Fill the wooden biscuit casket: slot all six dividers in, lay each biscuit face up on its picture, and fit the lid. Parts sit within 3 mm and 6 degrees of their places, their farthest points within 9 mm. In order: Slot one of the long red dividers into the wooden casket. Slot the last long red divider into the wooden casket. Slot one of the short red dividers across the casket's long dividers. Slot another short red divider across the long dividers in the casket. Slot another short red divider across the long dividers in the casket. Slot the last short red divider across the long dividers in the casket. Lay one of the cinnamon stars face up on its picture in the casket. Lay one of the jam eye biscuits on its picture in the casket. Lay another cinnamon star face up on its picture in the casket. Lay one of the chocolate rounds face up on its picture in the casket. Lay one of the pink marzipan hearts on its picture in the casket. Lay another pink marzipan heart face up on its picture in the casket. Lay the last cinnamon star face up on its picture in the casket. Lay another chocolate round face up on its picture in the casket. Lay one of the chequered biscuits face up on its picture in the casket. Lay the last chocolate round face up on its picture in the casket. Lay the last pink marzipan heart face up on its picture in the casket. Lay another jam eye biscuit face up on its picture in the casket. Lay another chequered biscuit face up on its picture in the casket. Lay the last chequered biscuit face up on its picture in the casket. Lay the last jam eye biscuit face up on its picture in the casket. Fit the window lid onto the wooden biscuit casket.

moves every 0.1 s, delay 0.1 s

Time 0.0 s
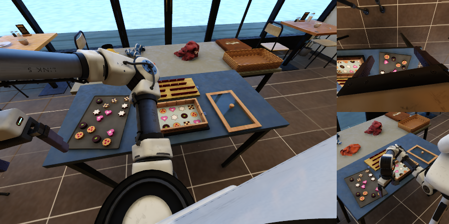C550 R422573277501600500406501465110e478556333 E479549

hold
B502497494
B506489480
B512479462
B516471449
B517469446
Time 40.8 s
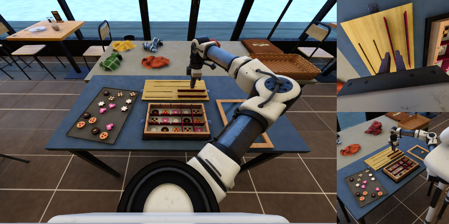C552 R535619389499600498498498400015e565558305 E500552

hold
hold
hold
R500509500
R500518499501499500500
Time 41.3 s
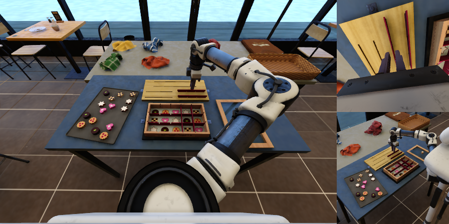C552 R535620390499600499497499400015e565558305 E500552

R500521499
R501516500
R501508500
R500503500
hold
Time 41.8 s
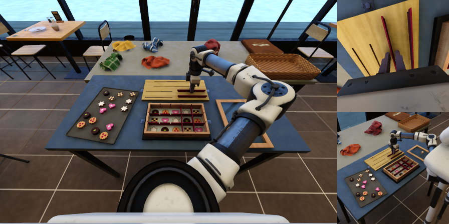C552 R535628389499600499498499400015e566562305 E500552

R500500500500500500485
hold
hold
hold
hold
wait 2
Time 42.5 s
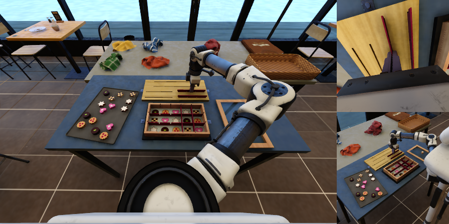C552 R535628389499600499498499400002e566562305 E500552

hold
R500486500
R499472499500499500500
R494464490500492500500
R488468479500482500500
R479477466500471500500
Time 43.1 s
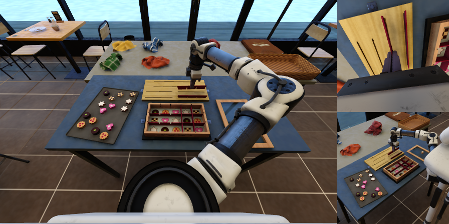C552 R534617387499600500505500400002e566557304 E500552

R473488456500463500500
R470496450499459500500e516499477
R469499449499457500500e514503480
R469500450499457500500e512504483
R469501450499457500500e510504485
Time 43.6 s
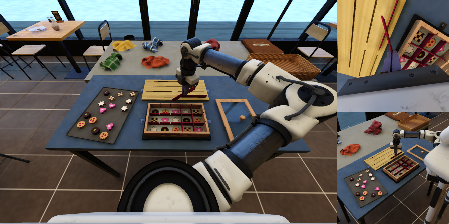C552 R518613362500600500571500430002e573554291 E500552

R469500450499457500500e509505487
R470501451499458500500
R473503456499463500500
R477506463499469501500
R485510476500480501500
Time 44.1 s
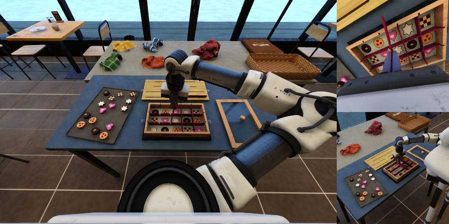C552 R506613341501600500599499484002e576555287 E500552

R492512488500490501500
R497509497
hold
hold
hold
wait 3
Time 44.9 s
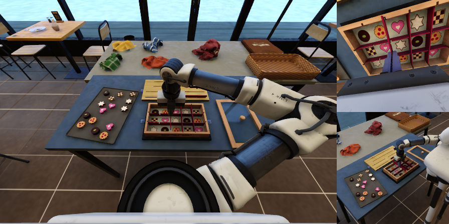C552 R502617337500600500600500498002e577558287 E500552

R501507500
R501513500
R501515500
R500512500
R500507499500499500500
R500503500500498500500
